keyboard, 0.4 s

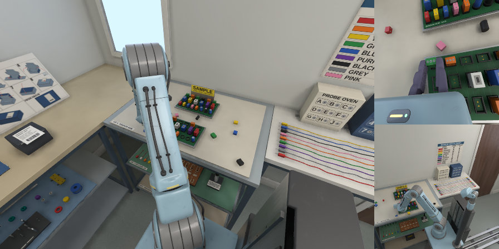R -96 561 682, 36 55 75, 90 1 -44, 19. Base. Head -63 43. Camera 626, 0 68 73, 100 0 0

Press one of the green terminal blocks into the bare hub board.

> f4 x19
